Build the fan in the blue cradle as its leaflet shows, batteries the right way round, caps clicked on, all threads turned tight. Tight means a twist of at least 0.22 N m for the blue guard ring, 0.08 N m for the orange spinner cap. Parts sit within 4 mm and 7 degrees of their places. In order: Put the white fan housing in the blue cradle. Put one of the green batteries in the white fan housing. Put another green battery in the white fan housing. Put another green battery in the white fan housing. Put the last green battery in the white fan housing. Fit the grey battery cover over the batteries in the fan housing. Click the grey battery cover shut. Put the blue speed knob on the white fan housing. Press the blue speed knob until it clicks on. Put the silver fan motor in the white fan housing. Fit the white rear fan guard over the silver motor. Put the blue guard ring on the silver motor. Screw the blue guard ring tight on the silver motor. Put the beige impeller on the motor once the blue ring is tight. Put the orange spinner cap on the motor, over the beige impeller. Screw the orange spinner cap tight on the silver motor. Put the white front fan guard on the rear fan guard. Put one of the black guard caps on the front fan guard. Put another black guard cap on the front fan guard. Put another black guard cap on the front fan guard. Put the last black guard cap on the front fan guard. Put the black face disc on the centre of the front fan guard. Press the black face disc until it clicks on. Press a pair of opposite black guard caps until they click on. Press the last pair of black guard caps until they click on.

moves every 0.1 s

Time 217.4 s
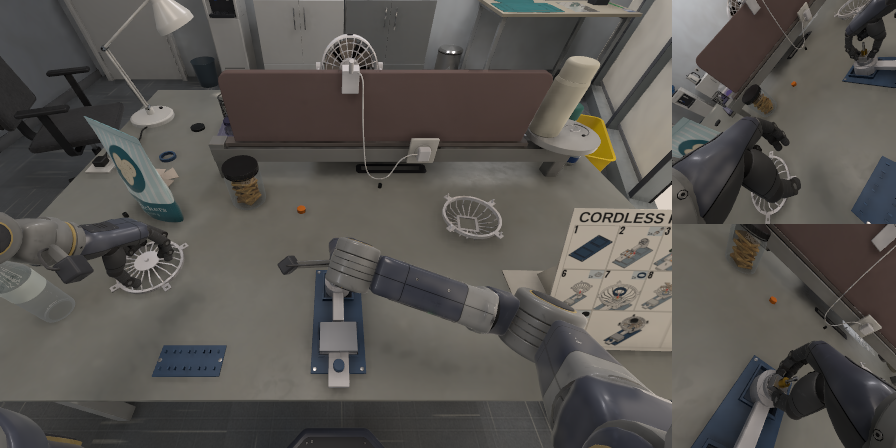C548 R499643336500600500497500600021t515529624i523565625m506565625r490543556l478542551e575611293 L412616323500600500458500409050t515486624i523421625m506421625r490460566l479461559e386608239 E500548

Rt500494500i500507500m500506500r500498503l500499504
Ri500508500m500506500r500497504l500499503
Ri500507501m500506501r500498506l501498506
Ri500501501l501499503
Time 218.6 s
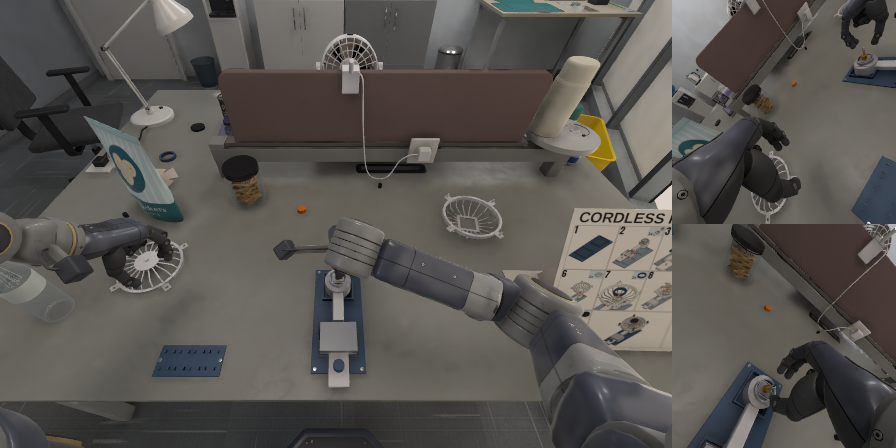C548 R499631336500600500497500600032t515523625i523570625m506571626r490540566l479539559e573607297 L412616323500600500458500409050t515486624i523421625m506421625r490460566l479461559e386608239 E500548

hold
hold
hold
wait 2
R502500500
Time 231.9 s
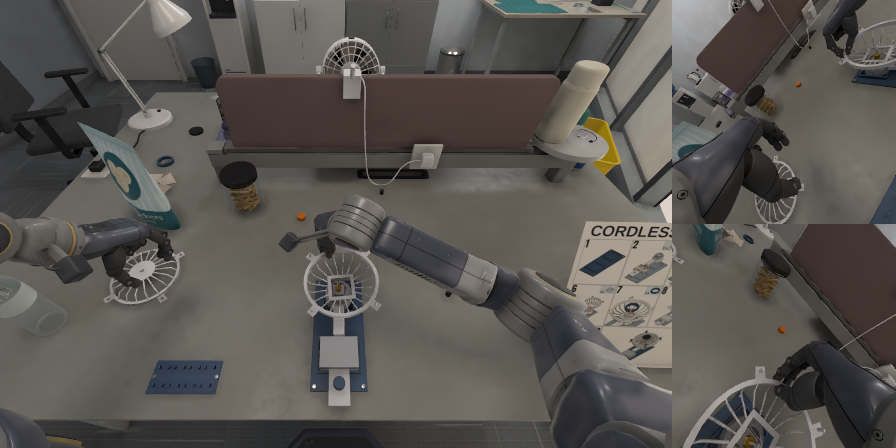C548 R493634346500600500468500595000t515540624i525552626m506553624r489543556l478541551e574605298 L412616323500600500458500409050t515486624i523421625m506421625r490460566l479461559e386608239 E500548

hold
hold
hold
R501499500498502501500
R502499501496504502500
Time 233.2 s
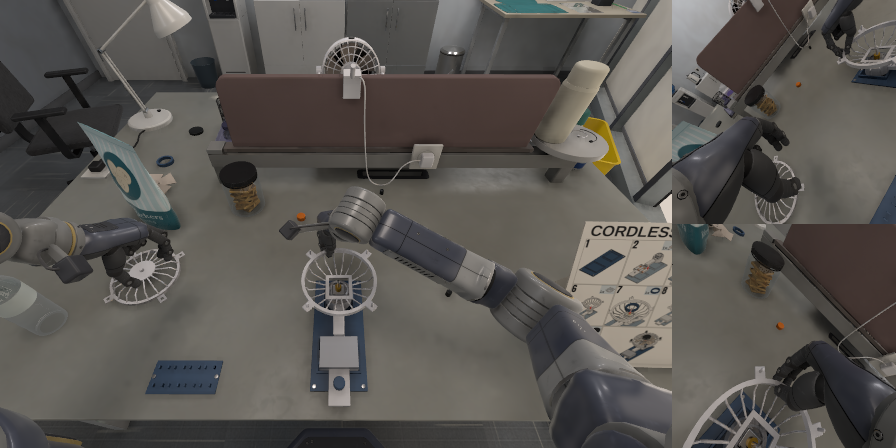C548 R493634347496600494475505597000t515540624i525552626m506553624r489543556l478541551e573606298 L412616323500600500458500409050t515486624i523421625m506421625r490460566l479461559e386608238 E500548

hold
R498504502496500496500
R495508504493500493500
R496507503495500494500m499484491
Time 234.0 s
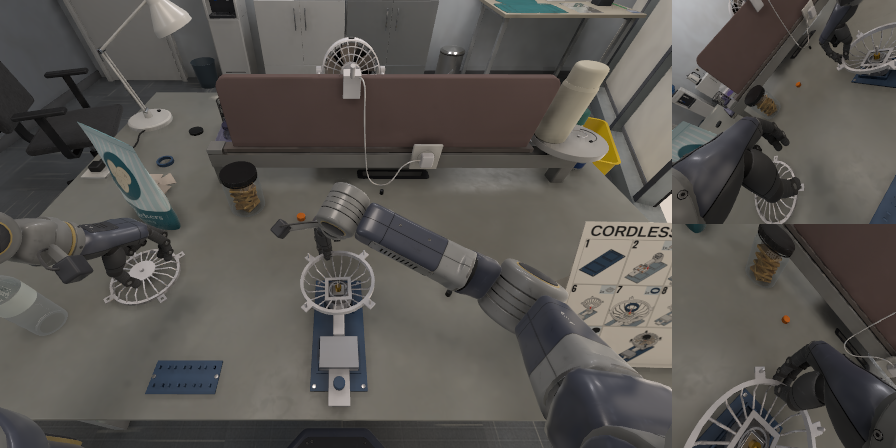C548 R492638348504599487476513596000t515540624i525552626m506553624r489543556l478541551e568603301 L412616323500600500458500409050t515486624i523421625m506421625r490460566l479461559e386608239 E500548

R504500497500500501500
R504499496502500502500t508540476i493477487
R503498496504500504500
R503498497504500505500
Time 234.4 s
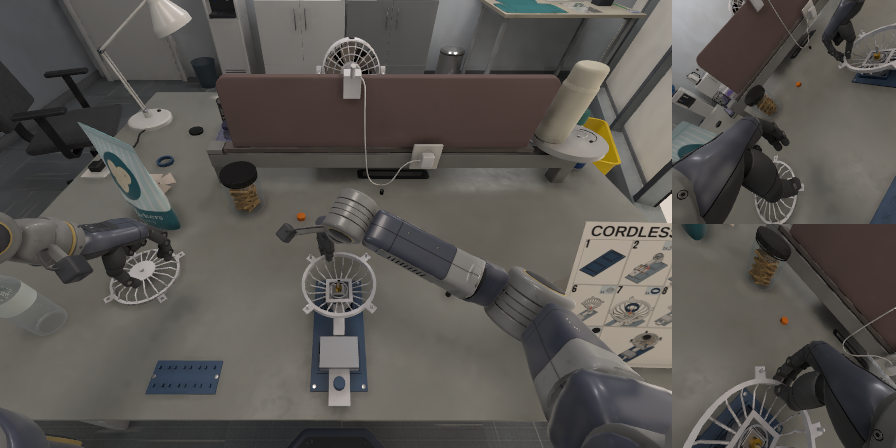C548 R493638347500600491476509597000t515540624i524552626m506553624r489543556l478541551e571606299 L412616323500600500458500409050t515486624i523421625m506421625r490460566l479461559e386608238 E500548

R502498498504500504500e509504494
R501500498
R500502499501500501500
R500504500
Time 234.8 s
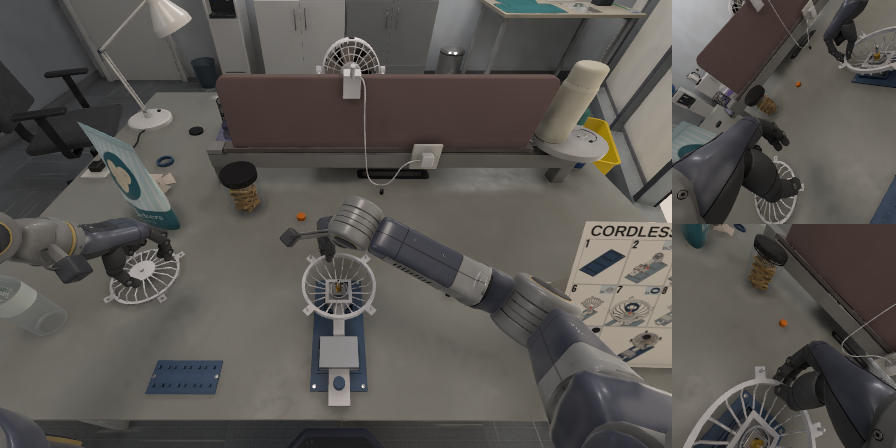C548 R493639347497600494476505597000t515540624i524552625m506553624r489543556l478541551e573607297 L412616323500600500458500409050t515486624i523421625m506421625r490460566l479461559e386608239 E500548

R501504500
hold
hold
hold
Rt504522491i497488495m500491496
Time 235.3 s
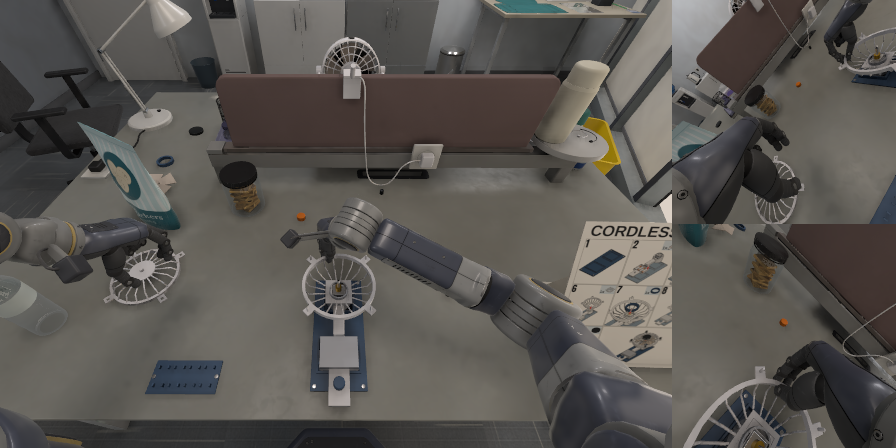C548 R493640347497600494476505597000t515540624i524552625m506553624r489543556l478541551e573608297 L412616323500600500458500409050t515486624i523421625m506421625r490460566l479461559e386608239 E500548

Rt501500500i500499500m500499500
Rt500499500i500502500m500501500
Rt500498500i500503500m500503500
Rt500497499i500503499m500504499
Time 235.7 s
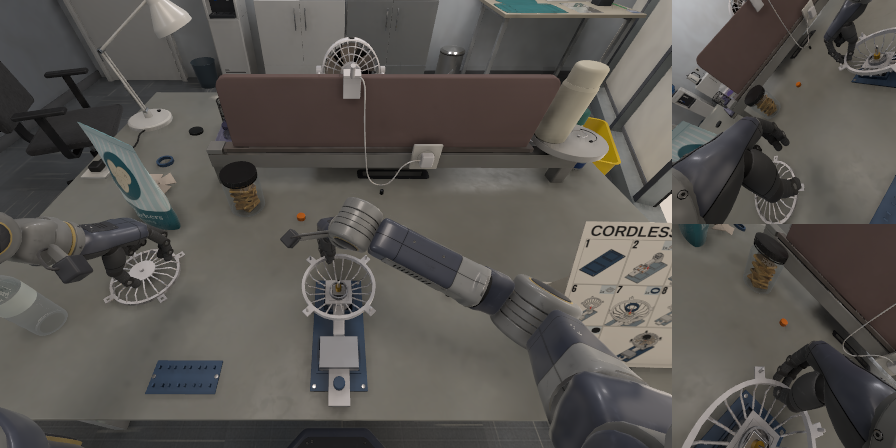C548 R493639347497600494476505597003t515537624i524555626m506555625r489543556l478541551e573608297 L412616323500600500458500409050t515486624i523421625m506421625r490460566l479461559e386608239 E500548

Rt500493500i501510500m500508500r500499502l500499502
Rt500488500i499513500m500512500r501497503l501497503
Rm500510501r500498506l501498505
Rt500494500r500499504
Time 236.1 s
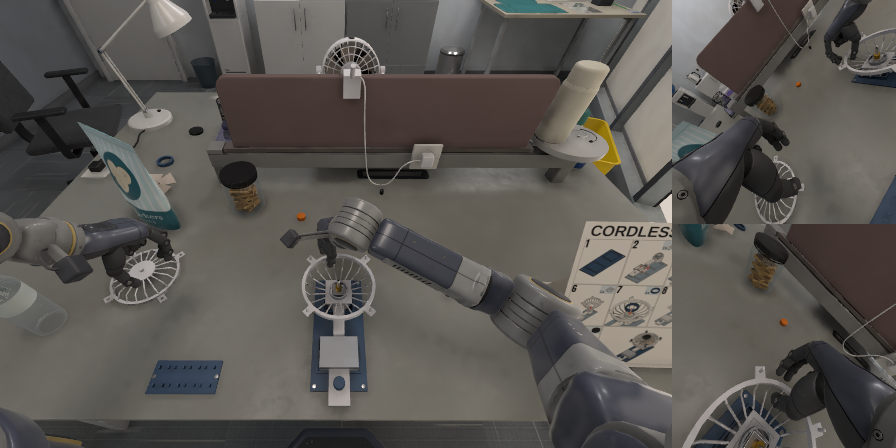C548 R493640347497600494476505597026t515526624i524568626m506567625r490540560l479539555e573608297 L412616323500600500458500409050t515486624i523421625m506421625r490460566l479461559e386608239 E500548

hold
Rm500501500r500500502l500500502
Rr500500502
R501496499r500500502l500500502
R501490499r500500502
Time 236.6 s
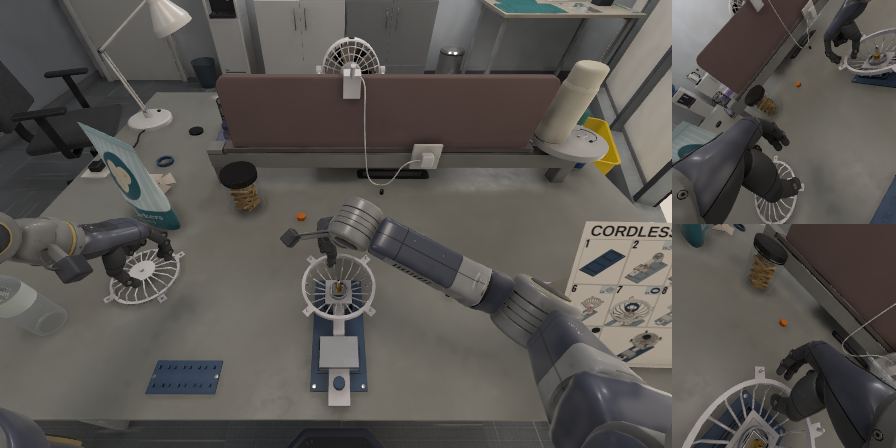C548 R493638347497600494476505597028t515525624i523568626m506568625r490540564l478539558e573607297 L412616323500600500458500409050t515486624i523421625m506421625r490460566l479461559e386608239 E500548

R501483499r500500502l501500502
R501476499r500500502
R501478499
R500488499
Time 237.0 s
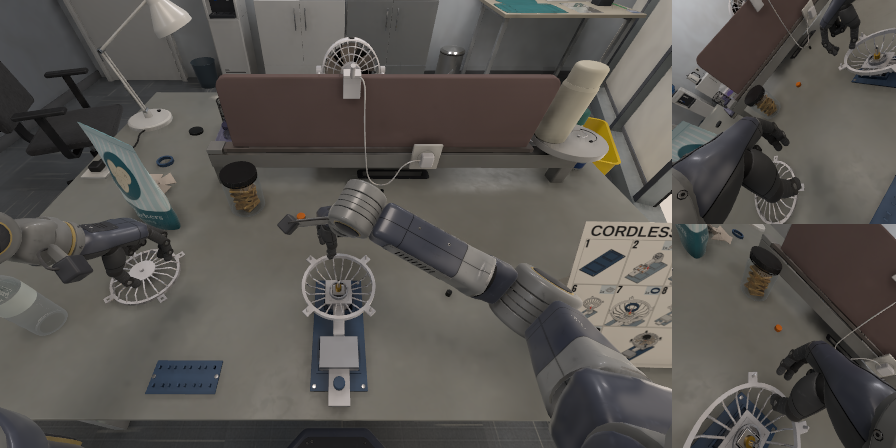C548 R493630347496600494476505597028t515525624i523568626m506568625r490540566l479539559e572604300 L412616323500600500458500409050t515486624i523421625m506421625r490460566l479461559e386608239 E500548

hold
hold
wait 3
R502500499
hold
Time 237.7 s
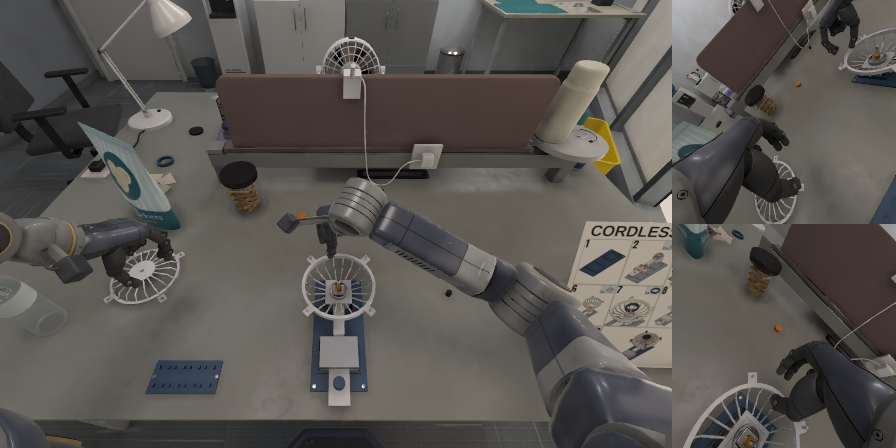C548 R493630347497600494476505597028t515525624i523568626m506568625r490540566l479539559e572604300 L412616323500600500458500409050t515486624i523421625m506421625r490460566l479461559e386608239 E500548

hold
hold
R520489491501502500500t500492500i500508500m500509500e515497496 L520494500500495500500
R539478483501504499500t500483500i500517500m500517500 L540490502500490500500
R548474480501504499500t500476500i500523500m500523500 L549490504500488501500
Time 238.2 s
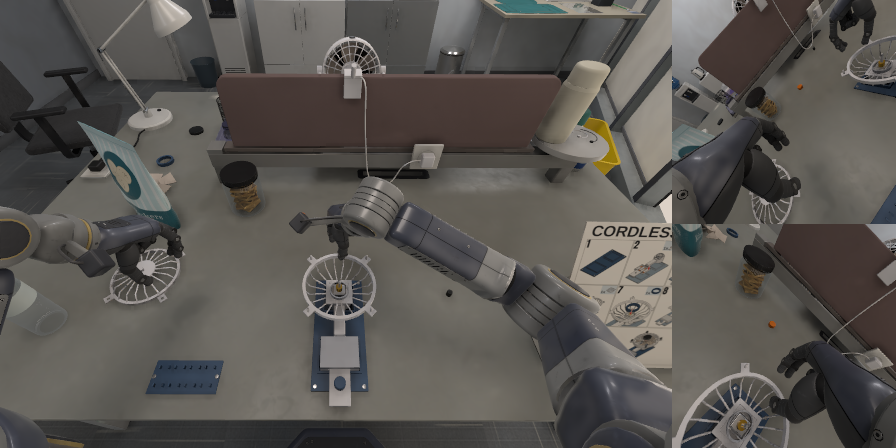C548 R499627345497600495478504597036t515522624i524572626m506573625r490540566l479539559e579603297 L418614323500600500463500407050t515486624i523421625m506421625r490460566l479461559e386608242 E500548

R549476480501504499500m500517500 L548494506500488500500
R549481479501504499500e532501477 L546500508500488500500
R549485479501504499500e532502473 L543504508500488500500
R550490478501504498500e531505467 L538505502500490500500
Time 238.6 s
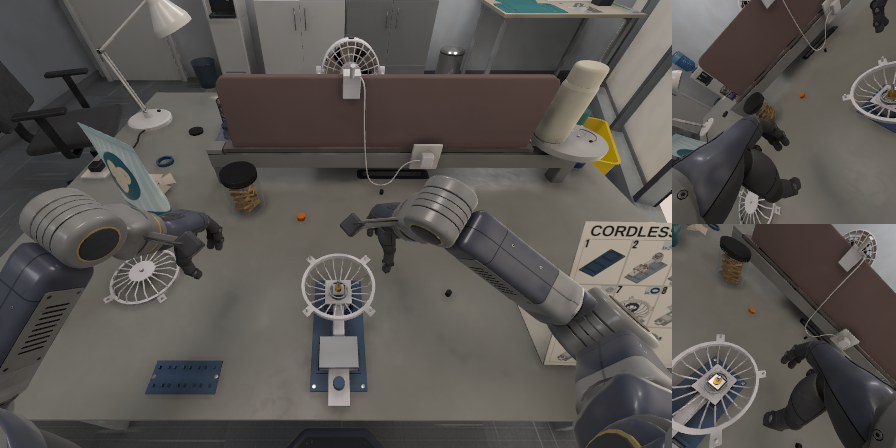C548 R519618336498600497484502599077t515501624i524592626m506593625r490540566l479539559e592604287 L437613327499600500480500402050t515486624i523421625m506421625r490460566l479461559e387606259 E500548

R550494478501504498500e528507462 L531506494500492500500
R544496480501504499500e523508462 L522504492501495499500
R536499484501503499500e517508466 L514502495501497499500
R525500489 L506501498
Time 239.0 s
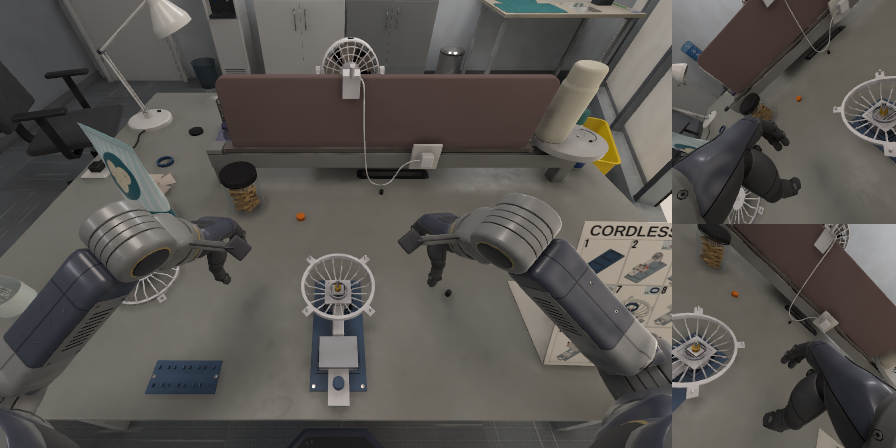C548 R541616328499600500490500600078t515500624i524593626m506593625r490540566l479539559e602608271 L449615326500600501491501400050t515486624i523421625m506421625r490460566l479461559e390607266 E500548

R515500493500501499500
R507500496 L500500499
hold
hold
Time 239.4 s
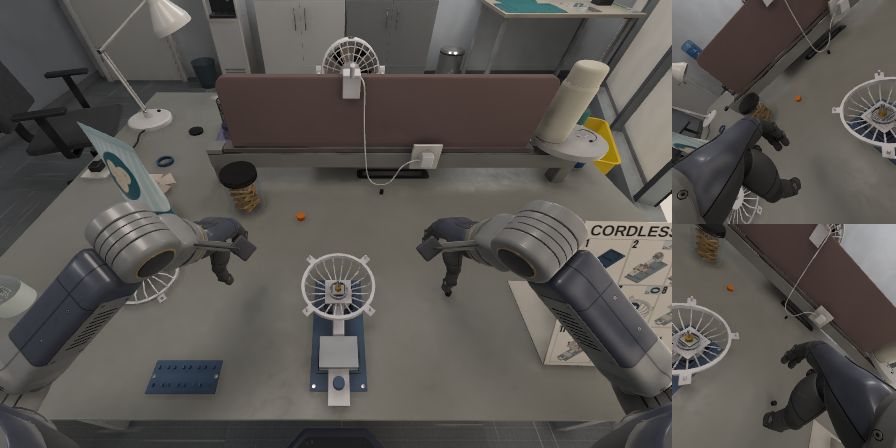C548 R545616326500600500491500600078t515500624i524593626m506593625r490540566l479539559e604609266 L450616325500600500492500400050t515486624i523421625m506421625r490460566l479461559e390607267 E500548

hold
hold
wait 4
B497503500
B493506500
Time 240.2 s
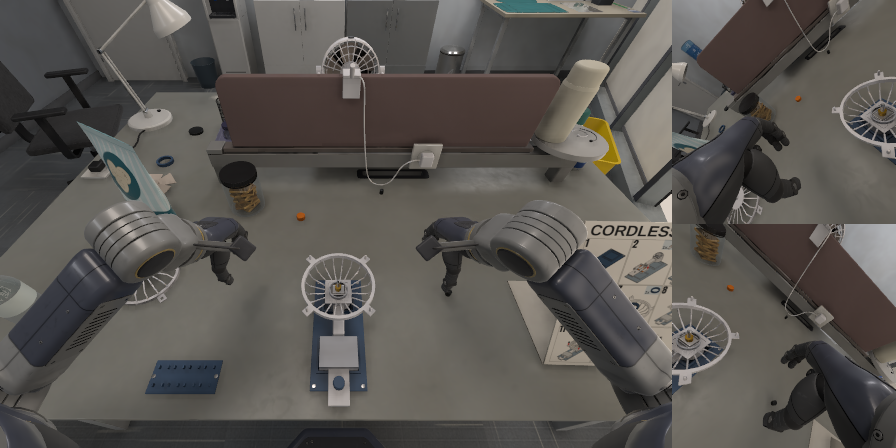C548 R545616325500600500491500600078t515500624i524593626m506593625r490540566l479539559e603609266 L450616325500600500492500400050t515486624i523421625m506421625r490460566l479461559e390607266 E500548

B489509500
R498498498 L498499497500500500500 B485512500
B482515500
B478517500
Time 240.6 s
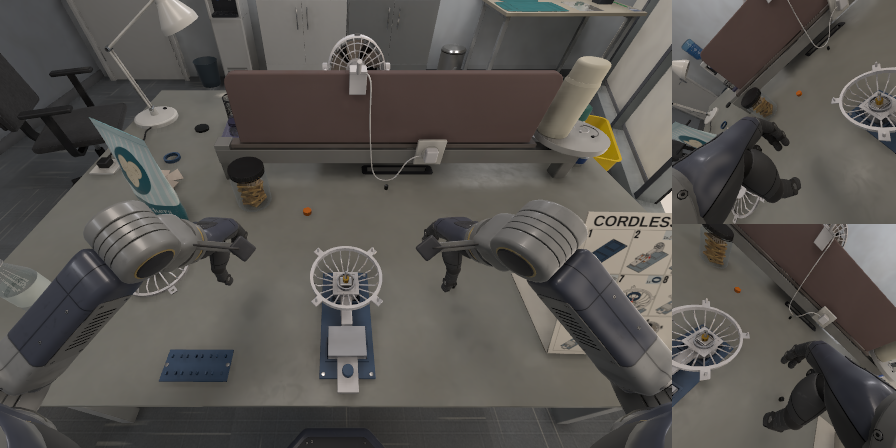C548 R545616326500600500491500600078t515500624i524593626m506593625r490540566l479539559e603609267 L450616325500600500492500400050t515486624i523421625m506421625r490460566l479461559e390607266 E500548

B475520501
B472523501
B469526500
B466528500
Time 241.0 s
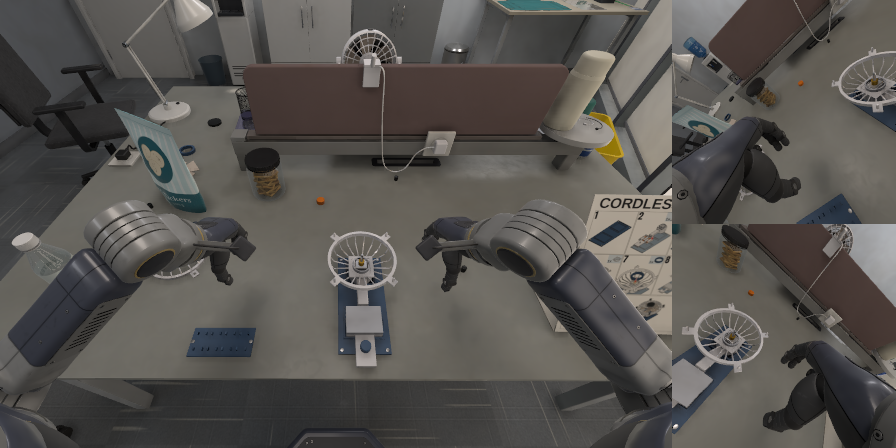C548 R545616326500600500491500600078t515500624i524593626m506593625r490540566l479539559e603609267 L450616325500600500492500400050t515486624i523421625m506421625r490460566l479461559e390607266 E500548

B463530501
B460532501
B457535500
B455537500
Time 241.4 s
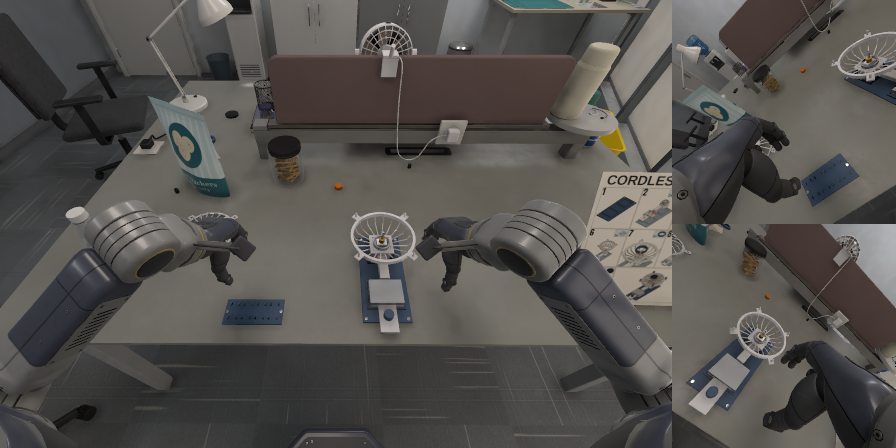C548 R545616326500600500491500600078t515500624i524593626m506593625r490540566l479539559e601609264 L450616325500600500491500400050t515486624i523421625m506421625r490460566l479461559e388607264 E500548

B453539501
B451540501
B449542500
B447543500
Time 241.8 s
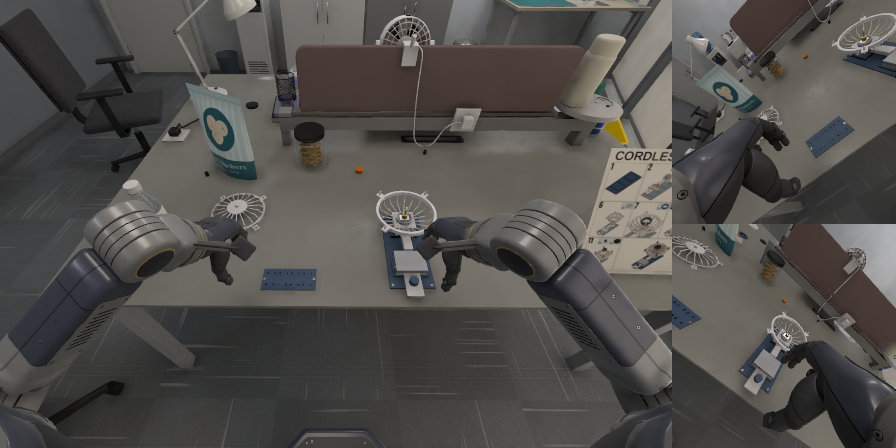C548 R545616326500600500491500600078t515500624i524593626m506593625r490540566l479539559e603609267 L450616325500600500492500400050t515486624i523421625m506421625r490460566l479461559e390607266 E500548

B446544501
B445545501
B443546501
B442547501
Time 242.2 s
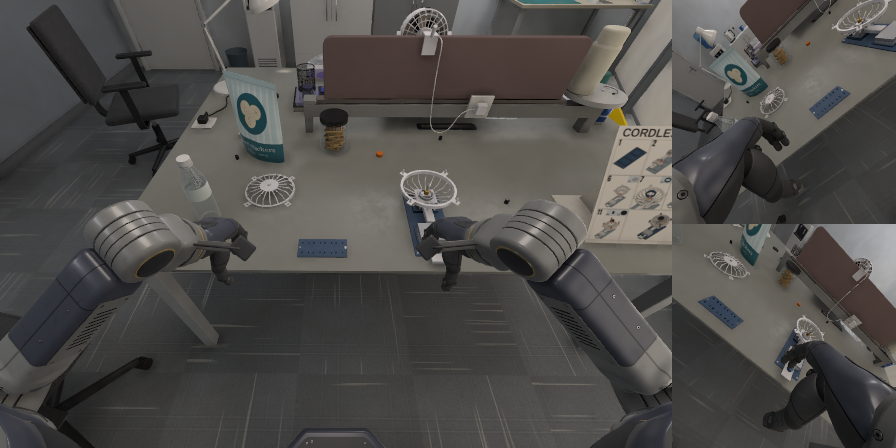C548 R545616326500600500491500600078t515500624i524593626m506593625r490540566l479539559e603609267 L450616325500600500492500400050t515486624i523421625m506421625r490460566l479461559e390607266 E500548

B443547501
B443547500
B442547500
B442547501
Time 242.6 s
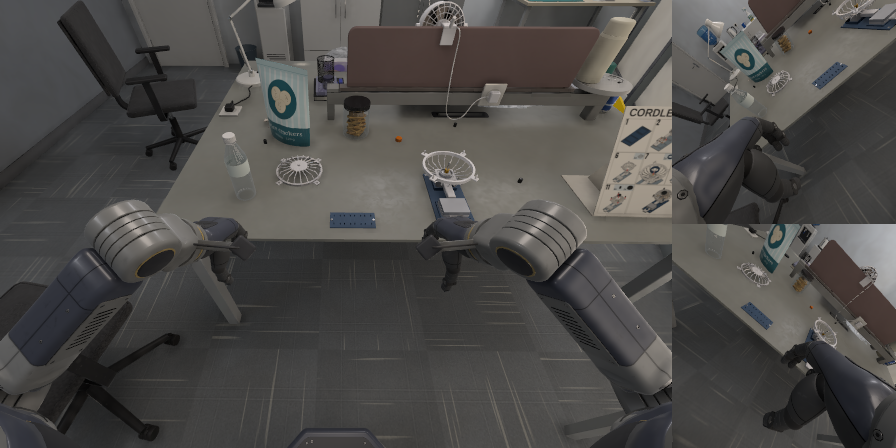C548 R545616326500600500491500600078t515500624i524593626m506593625r490540566l479539559e603609267 L450616325500600500492500400050t515486624i523421625m506421625r490460566l479461559e390607266 E500548

B443546501
B444546501
B444546501
B445545500
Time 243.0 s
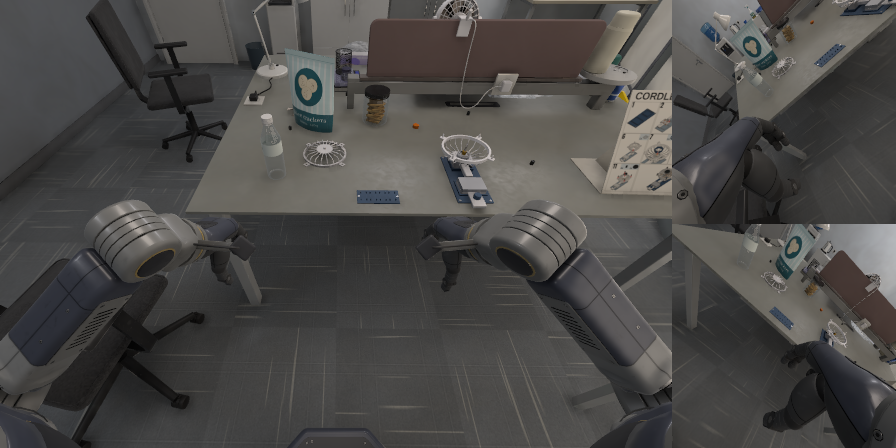C548 R545616326500600500491500600078t515500624i524593626m506593625r490540566l479539559e603609267 L450616325500600500492500400050t515486624i523421625m506421625r490460566l479461559e390607267 E500548

B447543500
B449541501
B451540501
B453539500
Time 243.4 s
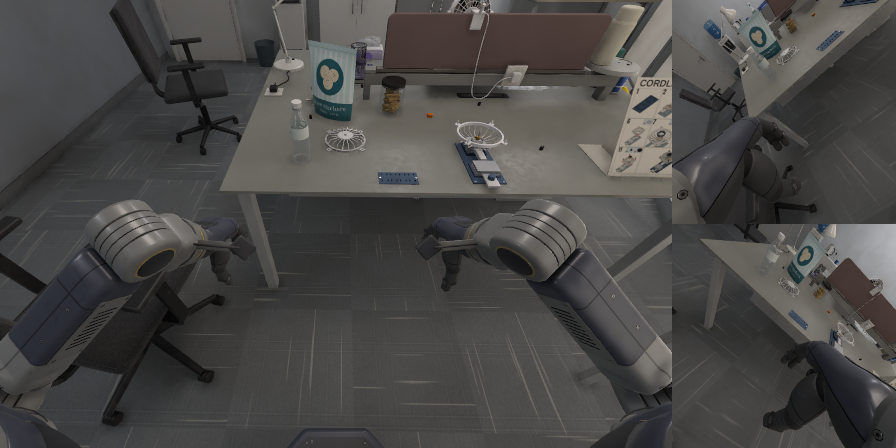C548 R545616326500600500491500600078t515500624i524593626m506593625r490540566l479539559e604609267 L450616325500600500492500400050t515486624i523421625m506421625r490460566l479461559e390607267 E500548

B454537500
B456535501
B459533501
B463531500
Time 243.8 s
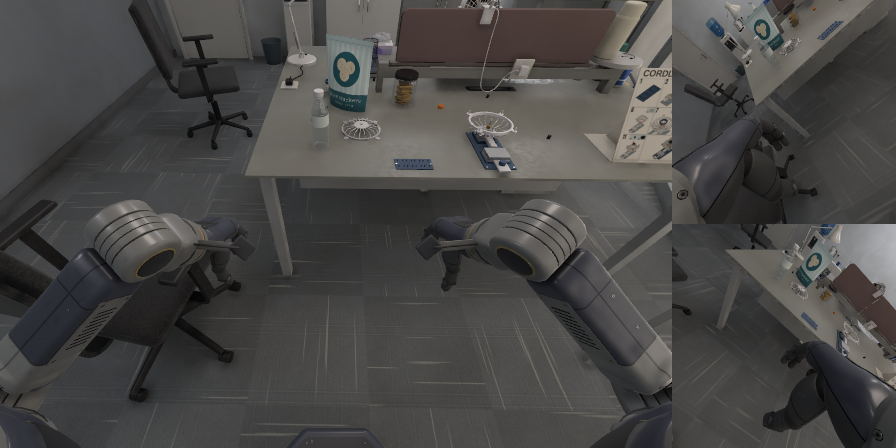C548 R545616326500600500491500600078t515500624i524593626m506593625r490540566l479539559e604609267 L450616326500600500491500400050t515486624i523421625m506421625r490460566l479461559e390607267 E500548

B466529500
B468526501
B471523501
L501499499 B475521500
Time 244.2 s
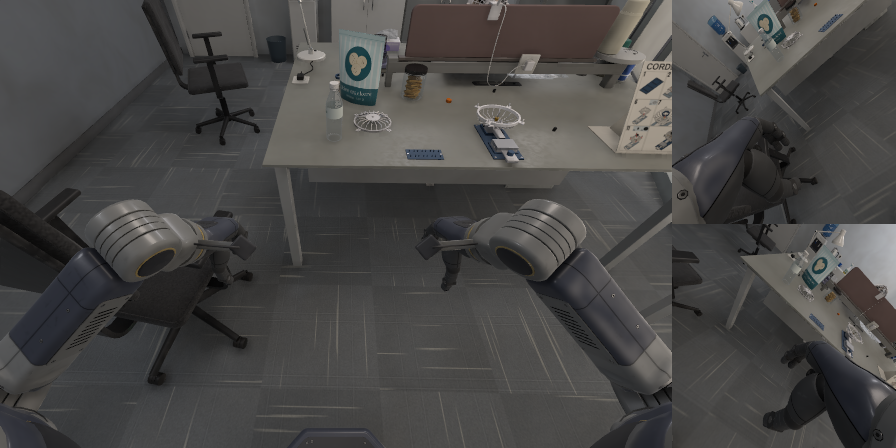C548 R545616326500600500491500600078t515500624i524593626m506593625r490540566l479539559e604609267 L450616325500600500491500400050t515486624i523421625m506421625r490460566l479461559e391607267 E500548

B478518500
B481515500
B485512500
B489509500
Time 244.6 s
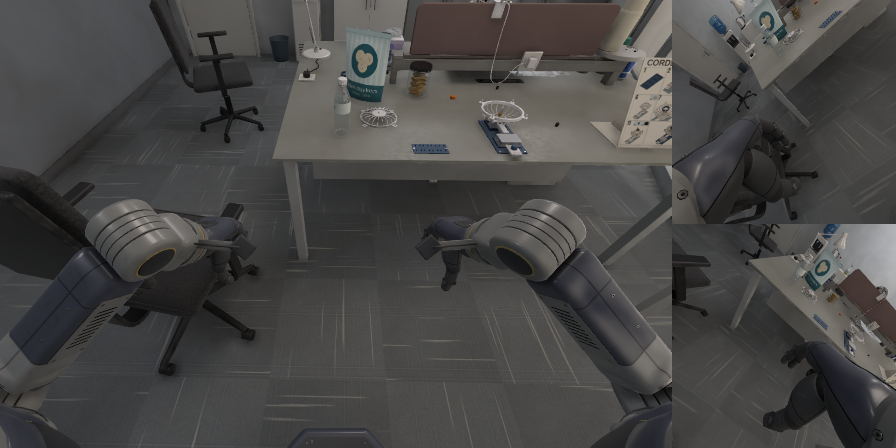C548 R545616326500600500491500600078t515500624i524593626m506593625r490540566l479539559e604609267 L450616326500600500491500400050t515486624i523421625m506421625r490460566l479461559e390607267 E500548

B492506500
B496504500
R501500499 B498504500
B496509500
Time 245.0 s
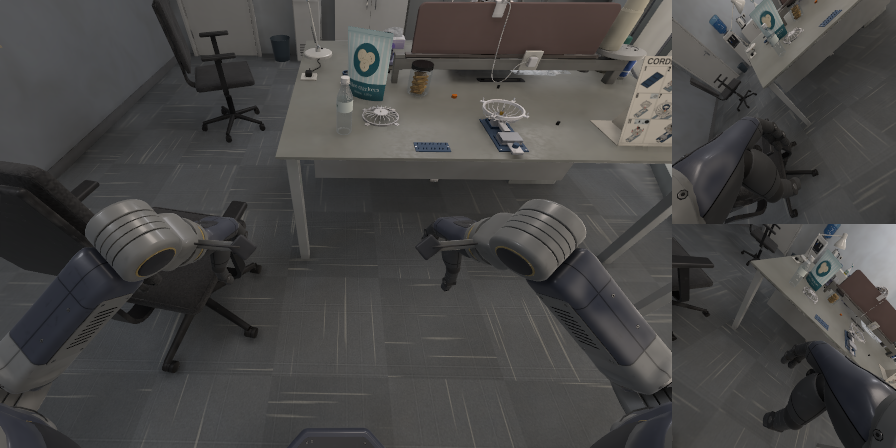C548 R545616326500600500491500600078t515500624i524593626m506593625r490540566l479539559e603609267 L450616326500600500491500400050t515486624i523421625m506421625r490460566l479461559e390607267 E500548

B491519500
B485530500
B480539500
B477547500
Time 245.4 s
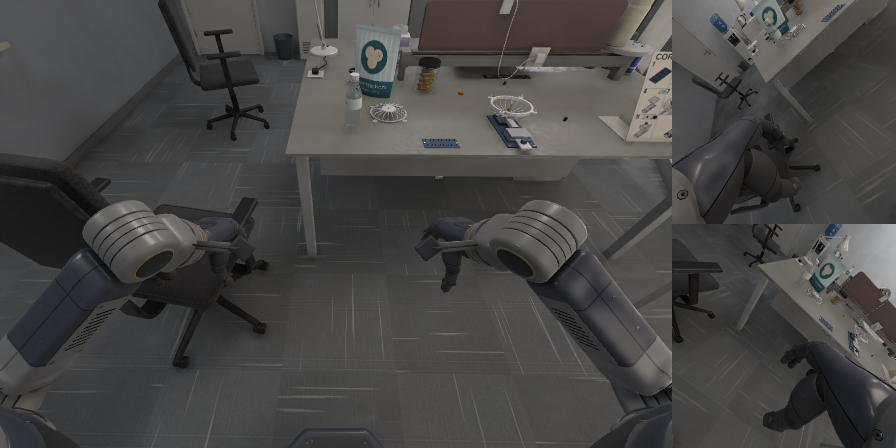C548 R544616325500600500491500600078t515500624i524593626m506593625r490540566l479539559e600609265 L449615325500600500492500400050t515486624i523421625m506421625r490460566l479461559e386607264 E500548

B474552500
B472556500
B472558500
B472559500
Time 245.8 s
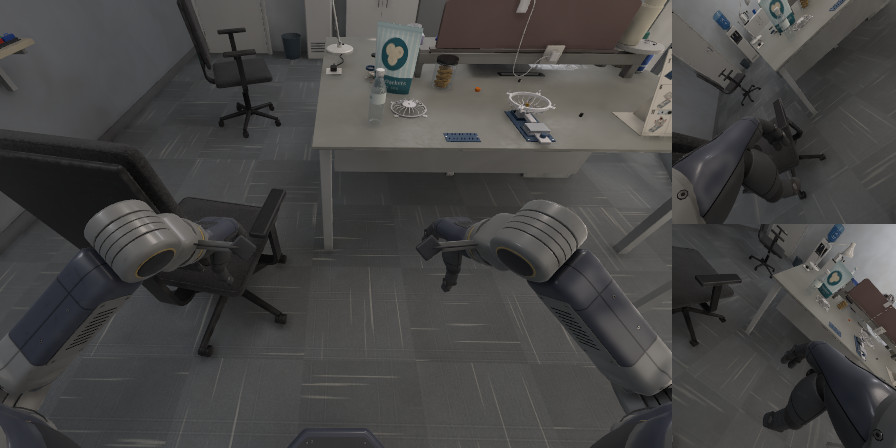C548 R545616326500600500491500600078t515500624i524593626m506593625r490540566l479539559e603609267 L450616325500600500492500400050t515486624i523421625m506421625r490460566l479461559e390607267 E500548

B472557500
B474553500
B476548500
B480541500
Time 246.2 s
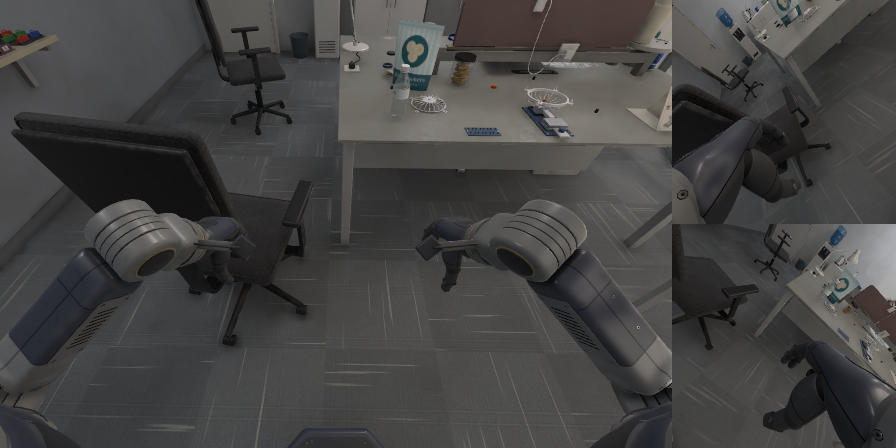C548 R545616326500600500491500600078t515500624i524593626m506593625r490540566l479539559e604609267 L450616326500600500491500400050t515486624i523421625m506421625r490460566l479461559e391607267 E500548

B484532500
B489523500
B494513500
hold
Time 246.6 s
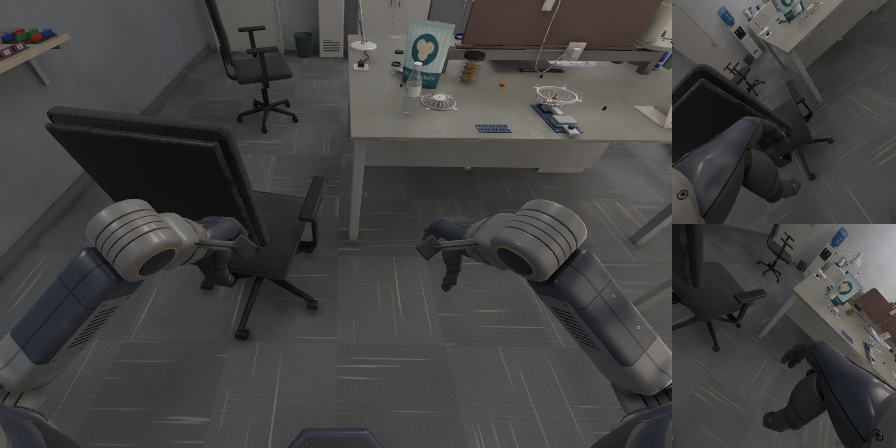C548 R546616326500600500491500600078t515500624i524593626m506593625r490540566l479539559e605609267 L451616326500600500491500400050t515486624i523421625m506421625r490460566l479461559e391607268 E500548

hold
hold
hold
hold
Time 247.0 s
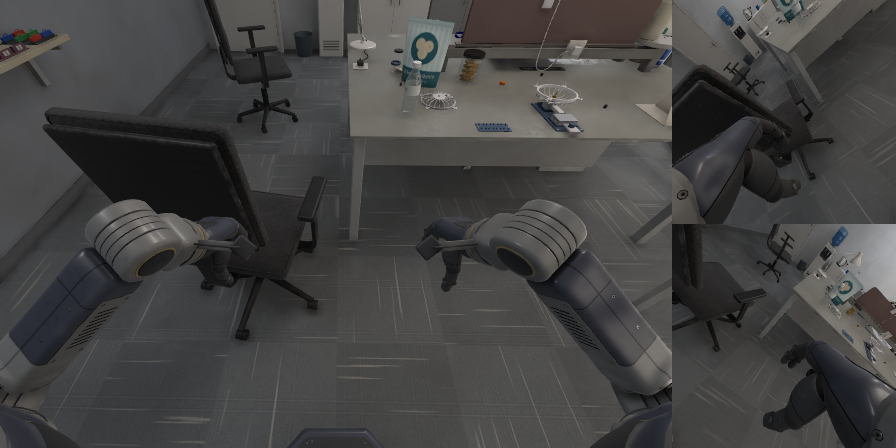C548 R545616326500600500491500600078t515500624i524593626m506593625r490540566l479539559e603609267 L450616325500600500491500400050t515486624i523421625m506421625r490460566l479461559e390607267 E500548

hold
hold
hold
hold
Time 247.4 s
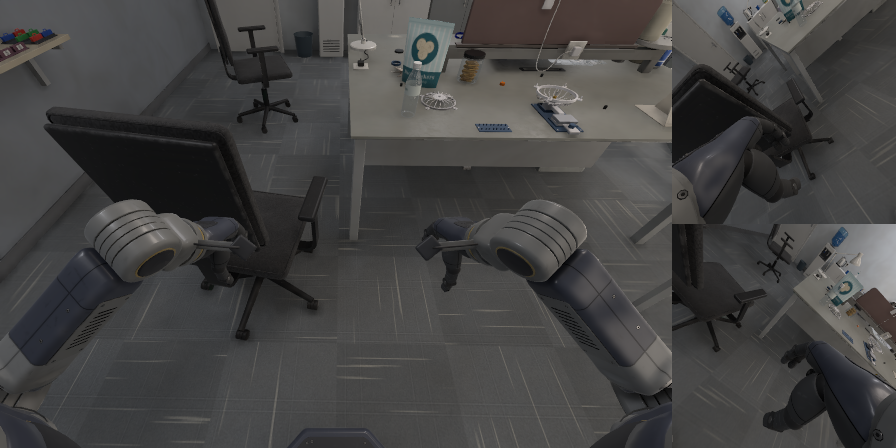C548 R545616326500600500491500600078t515500624i524593626m506593625r490540566l479539559e603609267 L450616325500600500492500400050t515486624i523421625m506421625r490460566l479461559e390607267 E500548

B500502499
B499506498
B498512497
B497517497
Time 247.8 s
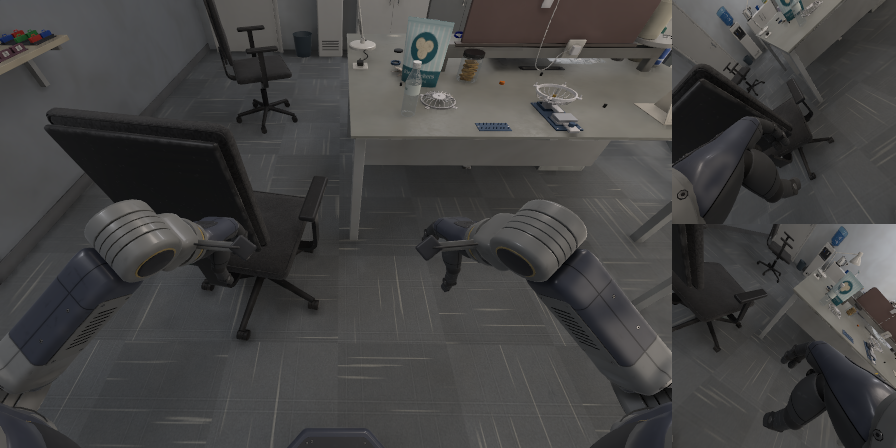C548 R545616326500600500491500600078t515500624i524593626m506593625r490540566l479539559e603609267 L450616325500600500492500400050t515486624i523421625m506421625r490460566l479461559e389607267 E500548

B496521495
B495526494
B494531492
B494535491
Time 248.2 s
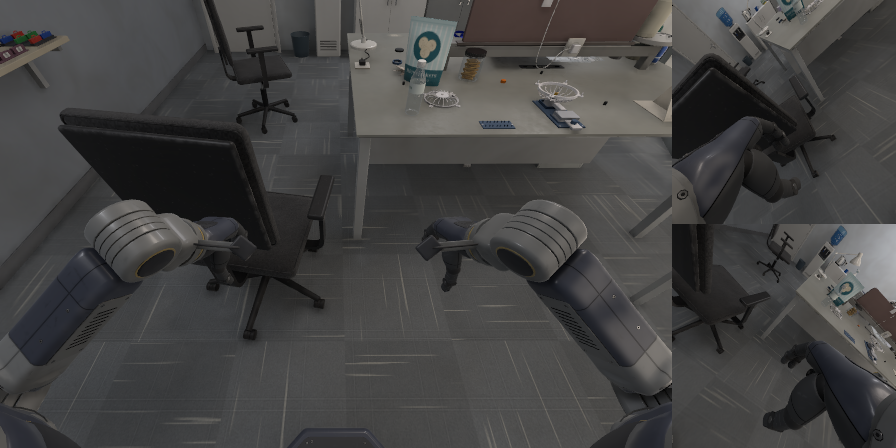C548 R545616326500600500491500600078t515500624i524593626m506593625r490540566l479539559e603609267 L450616325500600500492500400050t515486624i523421625m506421625r490460566l479461559e389607267 E500548

B493539490
B492543490
B491547489
B491551488
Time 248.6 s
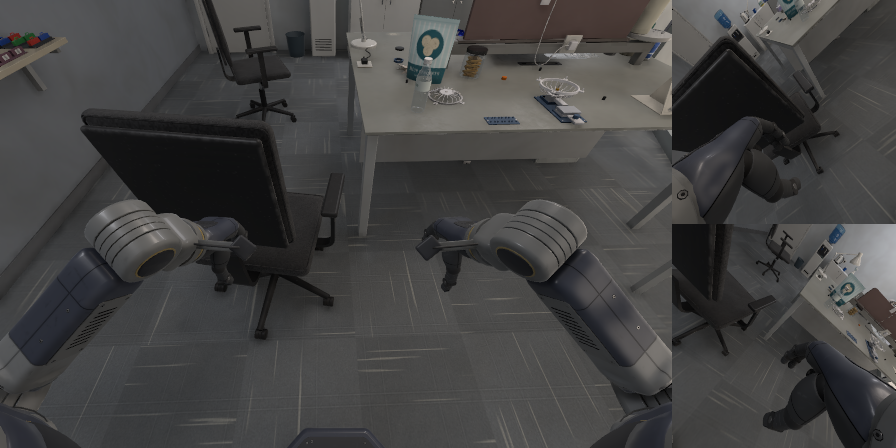C548 R545616326500600500491500600078t515500624i524593626m506593625r490540566l479539559e603609267 L450616325500600500492500400050t515486624i523421625m506421625r490460566l479461559e390607267 E500548

B491554486
B490558485
B489561485
B489563485
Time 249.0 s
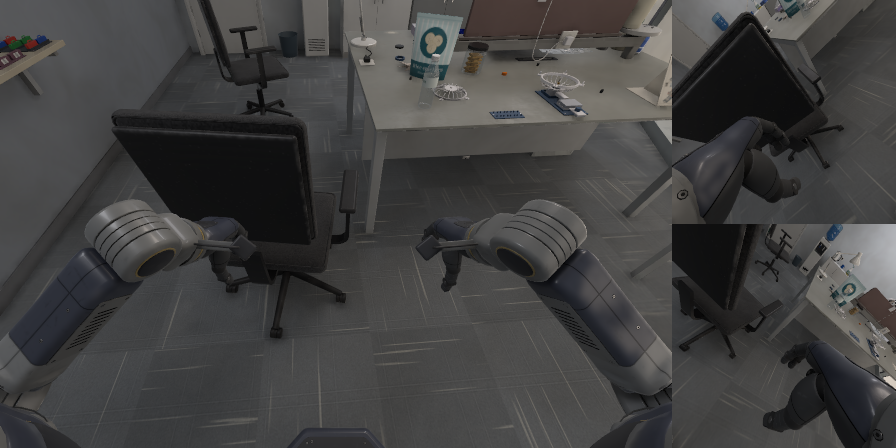C548 R545616326500600500491500600078t515500624i524593626m506593625r490540566l479539559e603609267 L450616325500600500492500400050t515486624i523421625m506421625r490460566l479461559e390607267 E500548

B489565484
B488568483
B488570483
B488571483
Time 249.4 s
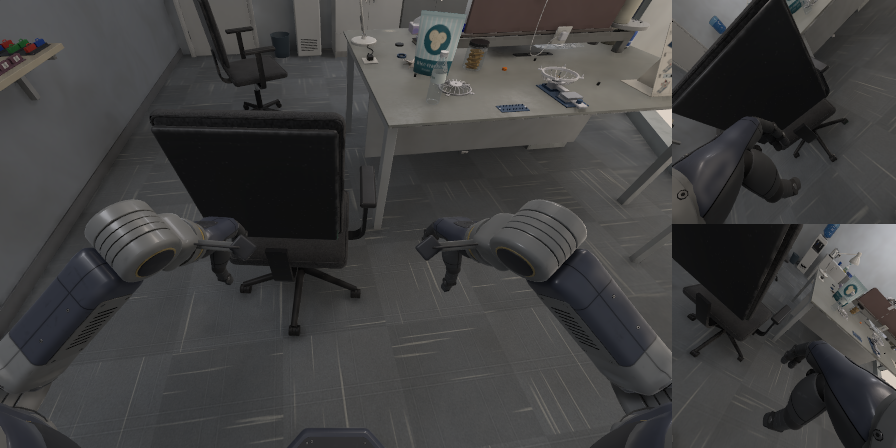C548 R545616326500600500491500600078t515500624i524593626m506593625r490540566l479539559e603609267 L450616325500600500492500400050t515486624i523421625m506421625r490460566l479461559e390607267 E500548

B488572483
B487572482
B487573482
B487573482
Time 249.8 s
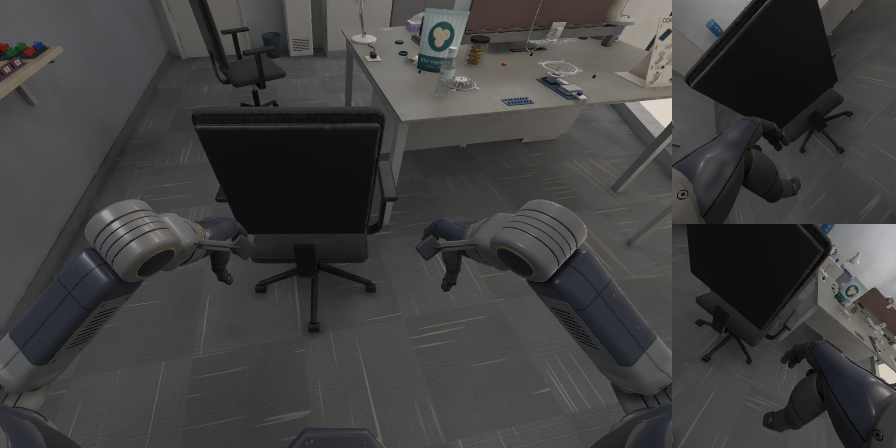C548 R545616326500600500491500600078t515500624i524593626m506593625r490540566l479539559e603609267 L450616325500600500491500400050t515486624i523421625m506421625r490460566l479461559e390607267 E500548

B488573482
B488572482
B488571482
B488570483
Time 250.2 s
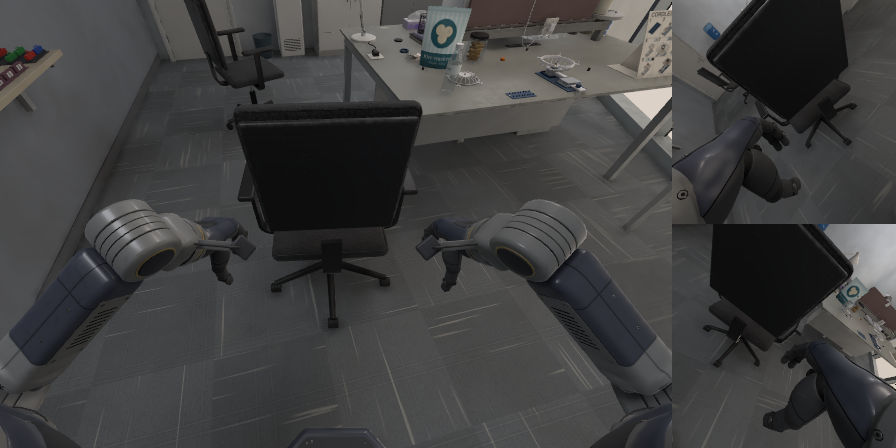C548 R545616326500600500491500600078t515500624i524593626m506593625r490540566l479539559e604609267 L450616325500600500491500400050t515486624i523421625m506421625r490460566l479461559e390607267 E500548

B488569483
B488567484
B489564484
B489562485
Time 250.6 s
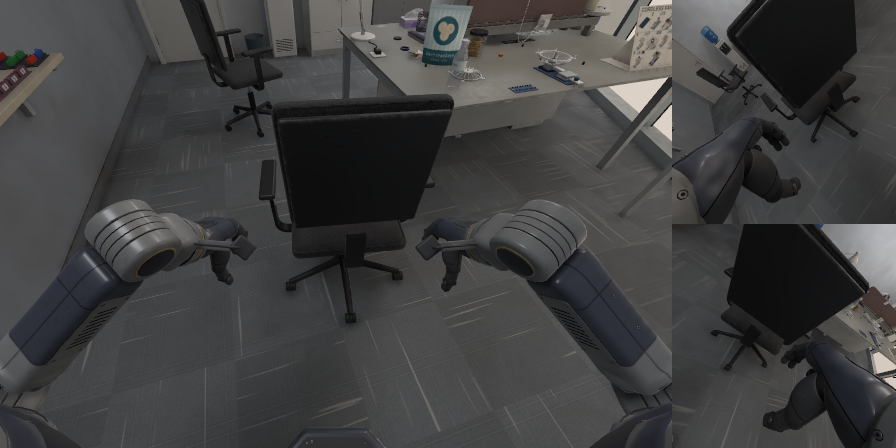C548 R545616326500600500491500600078t515500624i524593626m506593625r490540566l479539559e601609266 L450616326500600500491500400050t515486624i523421625m506421625r490460566l479461559e387607267 E500548

B490559485
B490556486
B491553487
B491549488
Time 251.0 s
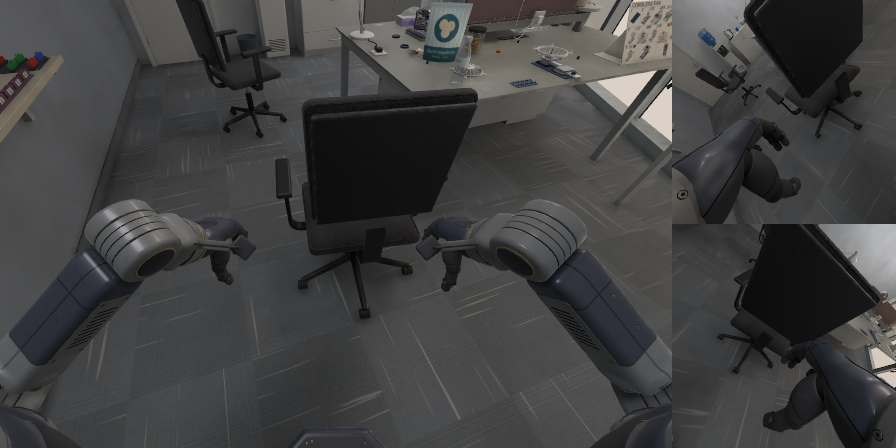C548 R545616326500600500491500600078t515500624i524593626m506593625r490540566l479539559e604609267 L450616325500600500491500400050t515486624i523421625m506421625r490460566l479461559e390607267 E500548

B492545489
B493541490
B493537491
B494533492
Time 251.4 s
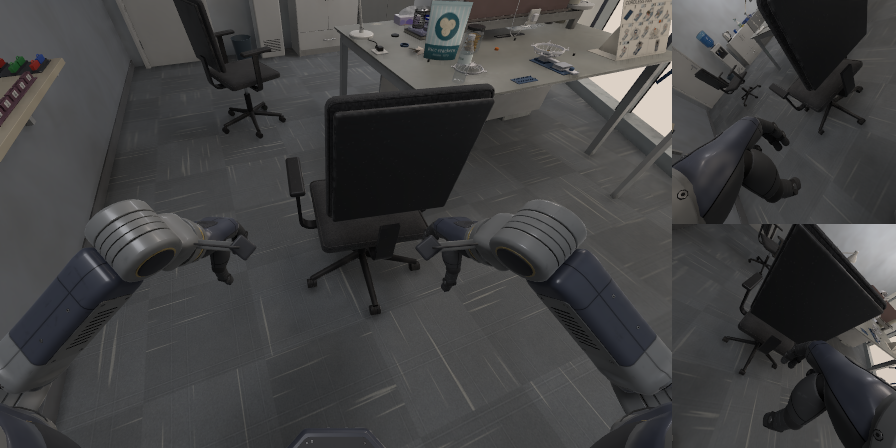C548 R545616326500600500491500600078t515500624i524593626m506593625r490540566l479539559e604609267 L450616325500600500491500400050t515486624i523421625m506421625r490460566l479461559e391607267 E500548

B495528493
B496523494
B496518496
B497514497
